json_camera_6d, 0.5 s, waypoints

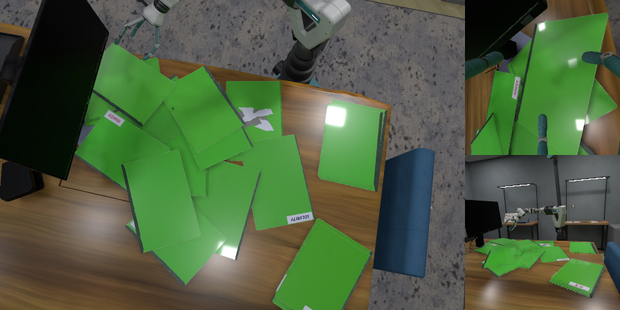R -406 -444 1392, -67 51 54, 57 -11 81, 126, tips 0 -70 200, 60 35 199, -60 35 199. Base. Camera 1418, 1 -25 -97
{"arm": {"position": [-0.406, -0.444, 1.392], "rotation": [-0.474, -0.853, 0.217, 0.569, -0.109, 0.815], "gripper": 0.126, "thumb": [0.000, -0.070, 0.200], "index": [0.060, 0.035, 0.199], "middle": [-0.060, 0.035, 0.199]}, "base": [0.000, 0.000, 0.000]}

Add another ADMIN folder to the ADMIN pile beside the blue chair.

{"arm": {"position": [-0.430, -0.247, 1.411], "rotation": [-0.698, -0.696, 0.171, 0.575, -0.401, 0.713], "gripper": 0.127, "thumb": [0.000, -0.070, 0.200], "index": [0.060, 0.035, 0.199], "middle": [-0.060, 0.035, 0.199]}, "base": [0.000, 0.000, 0.000]}
